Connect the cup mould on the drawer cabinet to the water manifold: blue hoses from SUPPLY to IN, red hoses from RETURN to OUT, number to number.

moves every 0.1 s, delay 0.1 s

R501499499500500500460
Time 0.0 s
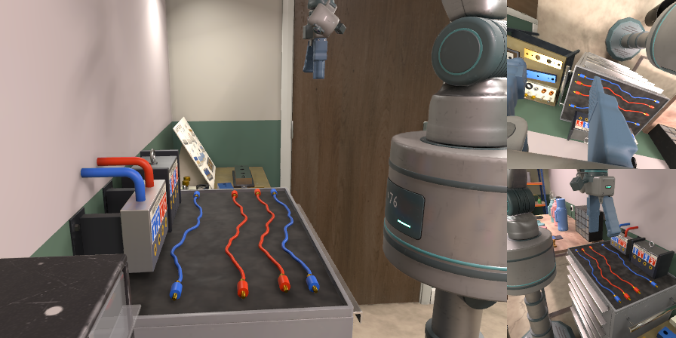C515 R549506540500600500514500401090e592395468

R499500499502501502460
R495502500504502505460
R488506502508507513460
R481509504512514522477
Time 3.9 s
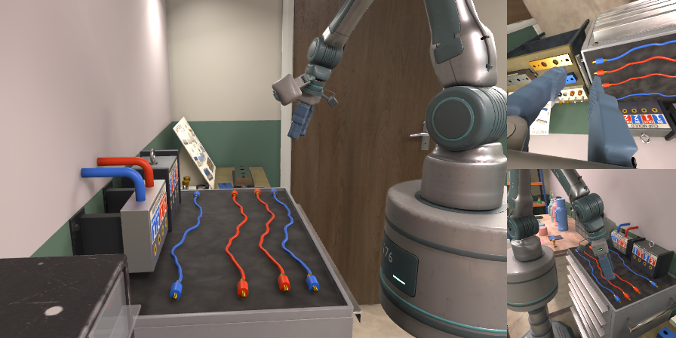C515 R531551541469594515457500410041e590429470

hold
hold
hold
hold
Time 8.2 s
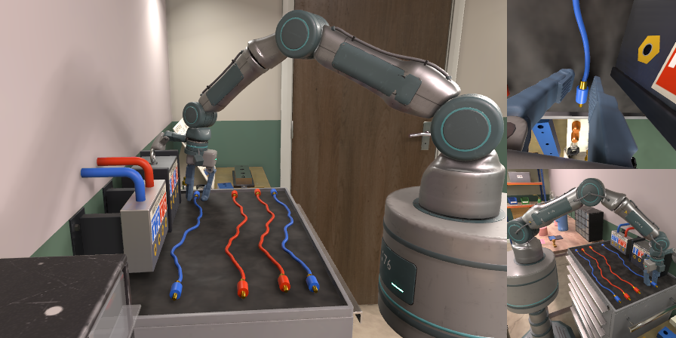C515 R454595531486599501401486506019e532480488

hold
hold
R501498499
R501495499500500500490
R502488498500498500500
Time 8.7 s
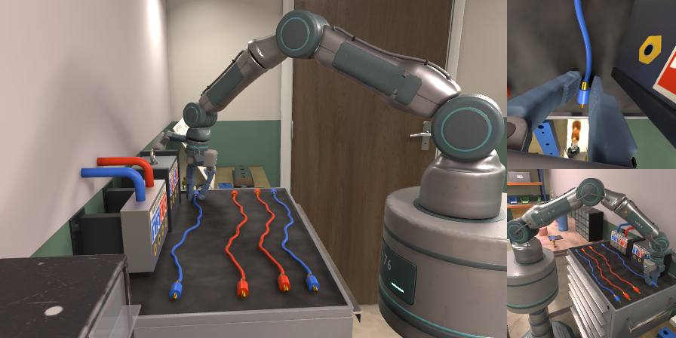C515 R454595531486599501401486506018e532479488

R505478496500495500500
R508471491500488501500
R511467485500479502500
R513468477500471502500
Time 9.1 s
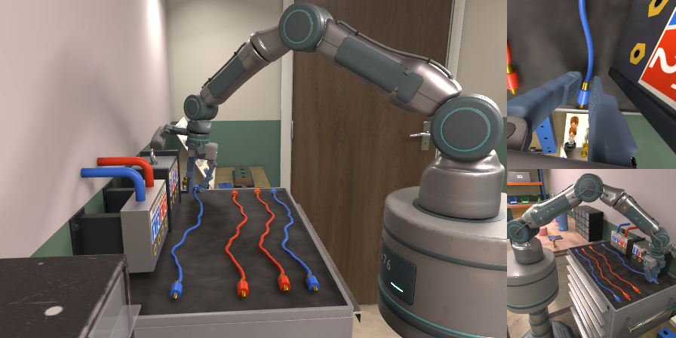C515 R456586529485599499401485494017e536471485

R515472469499465502500
R516480462499462501500
R517487459498461501500
R516494457498461501500
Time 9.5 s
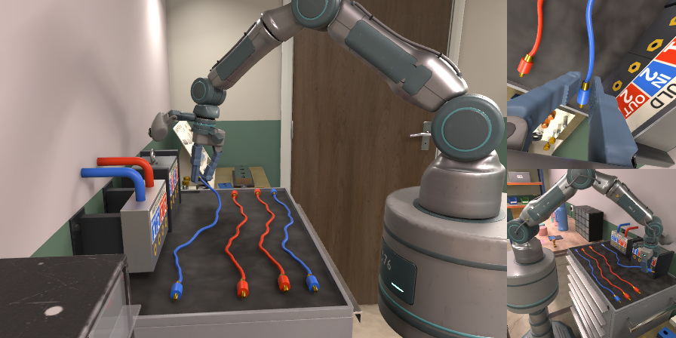C515 R461577516484598492416483448017e541461479

R515498457497461501500
R513502456497461501500
R512505456497461501500
R511508457497463501500
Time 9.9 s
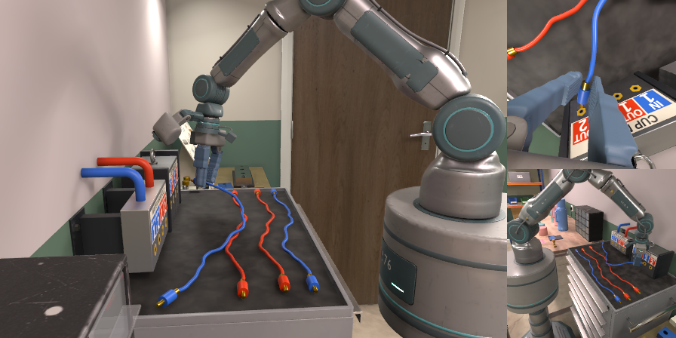C515 R467577499490598482457479412017e542458474

R508509458497465500500
R504510463498471500500
R499510469499479500500
R496508479499488500500
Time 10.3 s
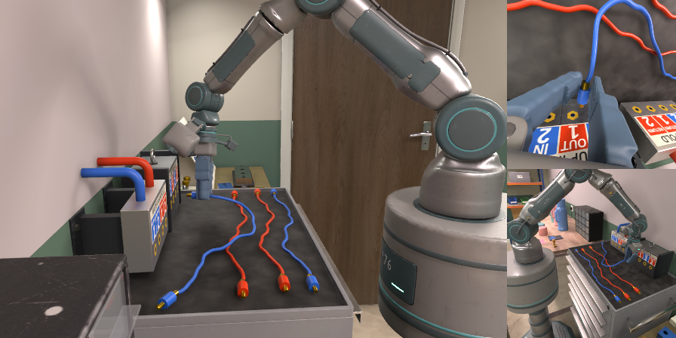C515 R468581483499597477500477403017e538460469

R494505489499495500500
R496501496
R499500498500500500500
hold
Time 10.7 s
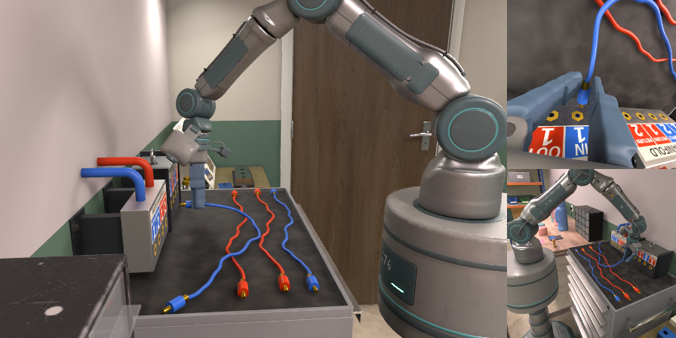C515 R466583479501597476508476403017e536462468

hold
hold
hold
R498498499500502500500
R495497498500504499500
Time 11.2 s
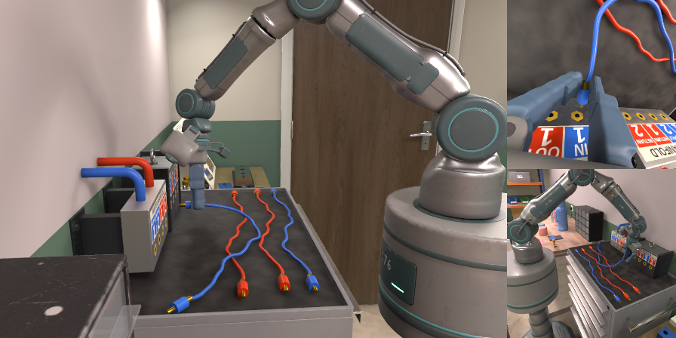C515 R466584479501597476507476403017e535462468

R492497498500505498500
R490498498500504499500
R489498498500503500500
R489498497
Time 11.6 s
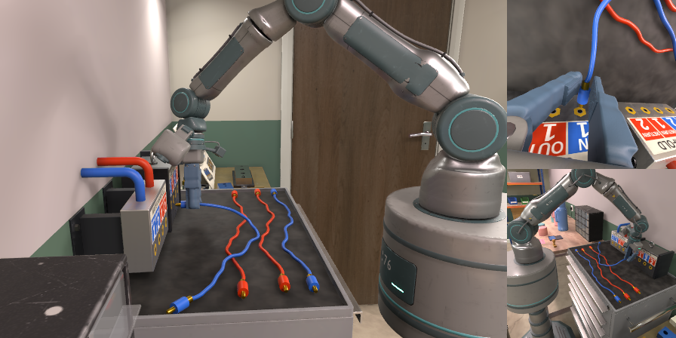C515 R462583478502597476501476403017e533464468

R489498498
R490498498
R489498498
R488498498
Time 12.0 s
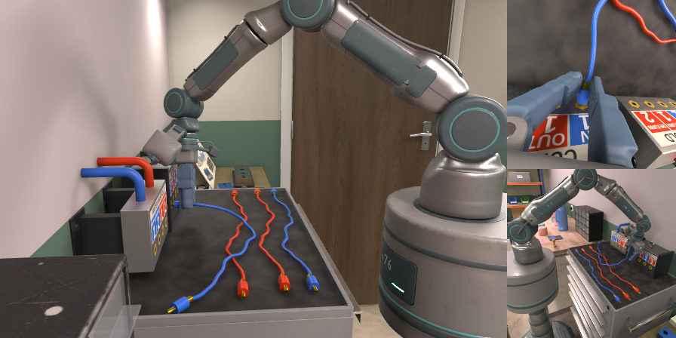C515 R459583478502597476500476403017e531467467

R488498498
R487498499
hold
hold
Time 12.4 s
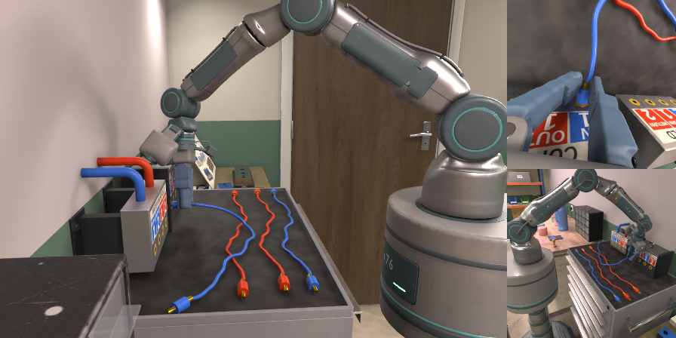C515 R458583478503597475499475403017e530469467

R490498499
hold
hold
R495498499
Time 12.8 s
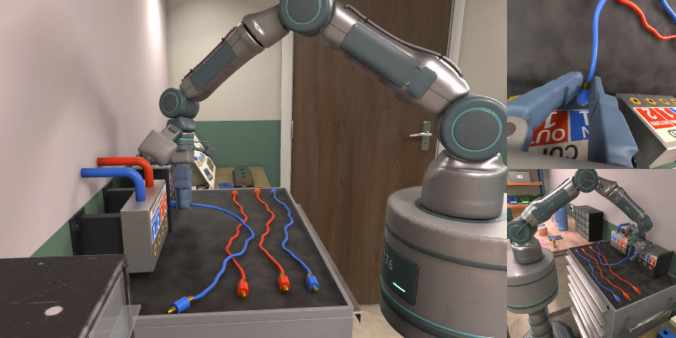C515 R457583478503597475499475403016e530469467

R498498499
R501498500
R502498500
R503498500
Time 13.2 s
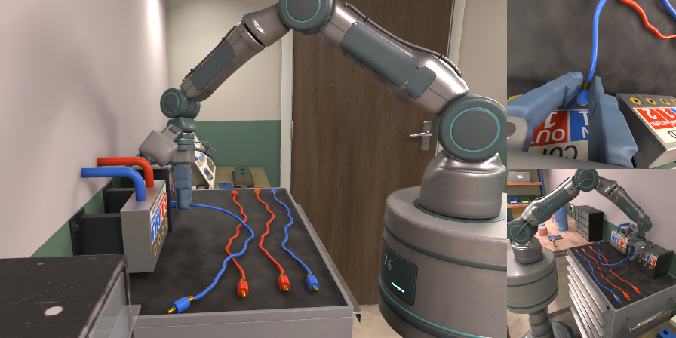C515 R457583478501597476500476403016e531467467

hold
hold
hold
R503498499500500500511
hold
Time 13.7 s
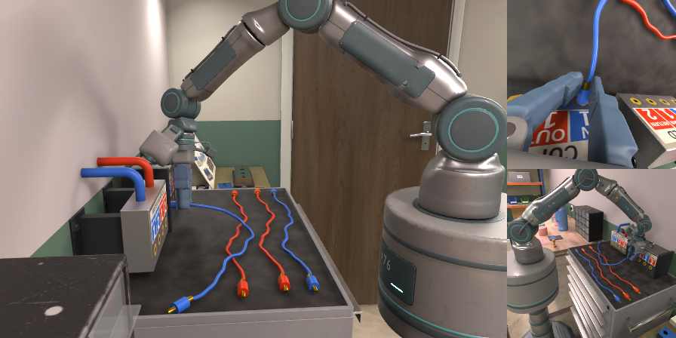C515 R457583478501597476500476403017e531467467

hold
R502498500
R502498500
R502494499
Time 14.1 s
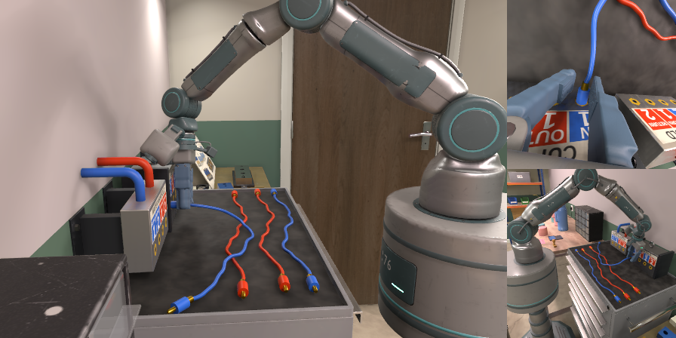C515 R458583477501597475500475403028e531466467

R504488495501500501500
R507483482501500504500
R510481466501500508500
R512485450501500511500
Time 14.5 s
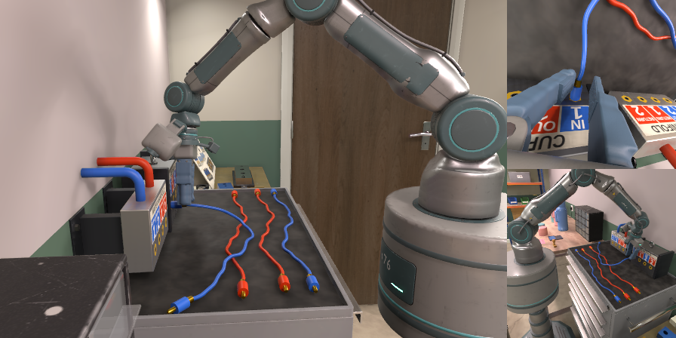C515 R460578471496597477501477403028e536459463

R513490439501499512500
R514495434500499511500
R514498434499497509500
R514501435500490506500
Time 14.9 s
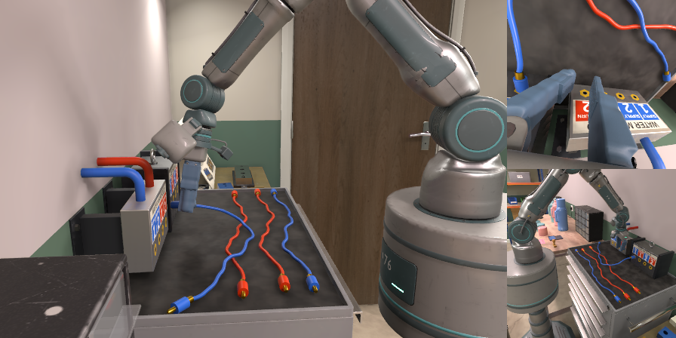C515 R464575445481596477507478403028e545448450

R514503435503481503500
R515505434505473500500
R516507434507469498500
R516509436508467496500
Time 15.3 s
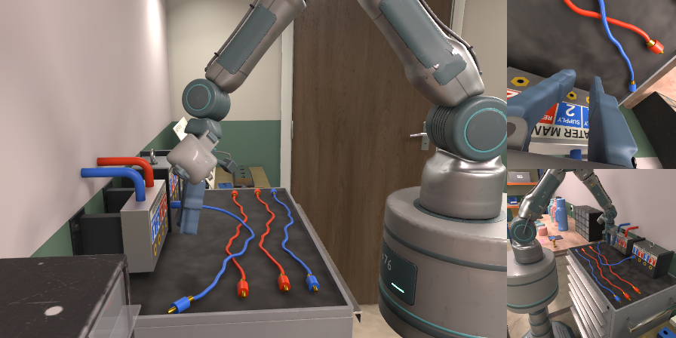C515 R470578419488597479539485409028e545448436

R515511439508466494500
R514511446507467492500
R512512456507471492500
R509510472505479493500
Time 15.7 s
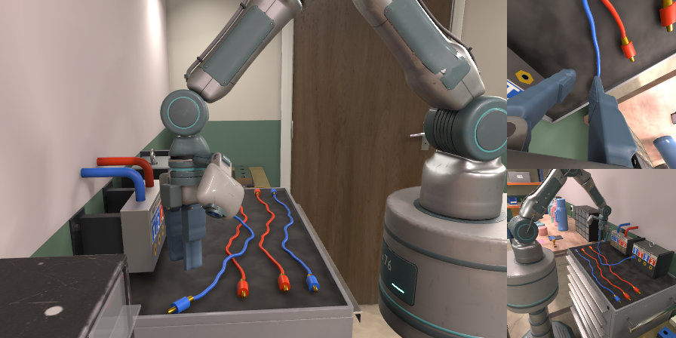C515 R475583396505599489575489435028e540455422

R507508485503488495500
R504503495
R502500500500499499500
hold
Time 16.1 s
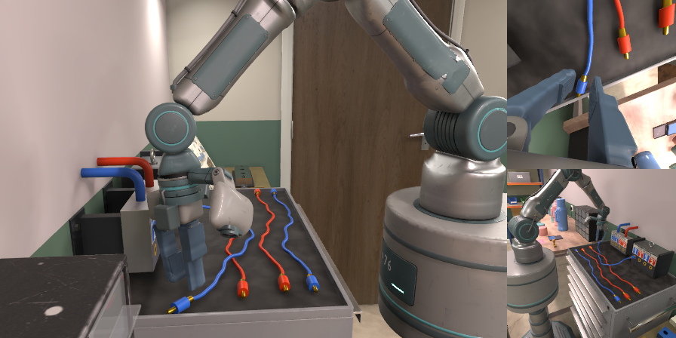C515 R476585392511599493581487443028e538458418

hold
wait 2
R501499502
hold
R500499502
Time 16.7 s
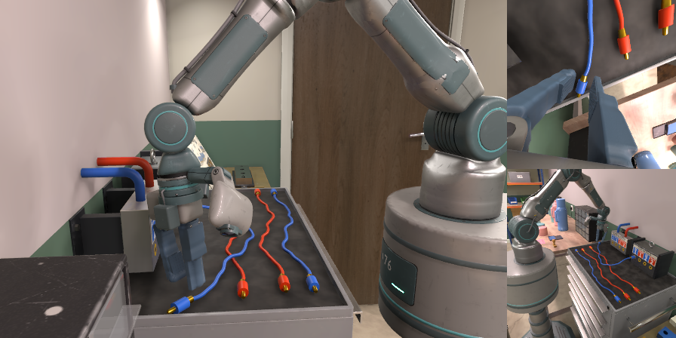C515 R476585392511599493581487443028e537458418

hold
hold
hold
R501500499499501500500
R500503498499502500500
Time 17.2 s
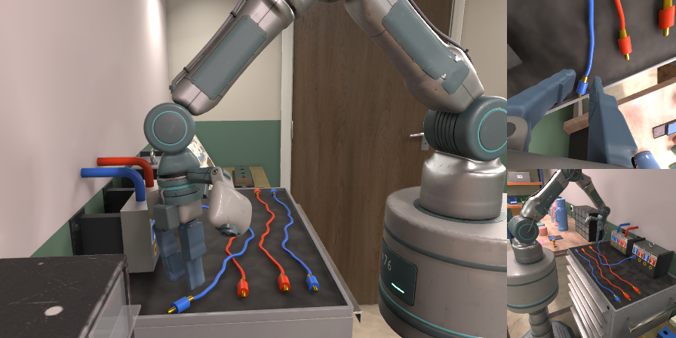C515 R476585392511599493581487443028e537459418

R500509498
R501513497500502500500
R502514498
R503513499
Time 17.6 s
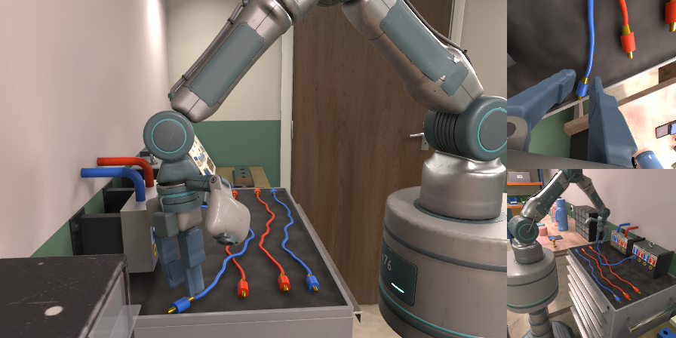C515 R476590391511599492579486441028e535461417

R503510500
R501507500
R500503501
hold
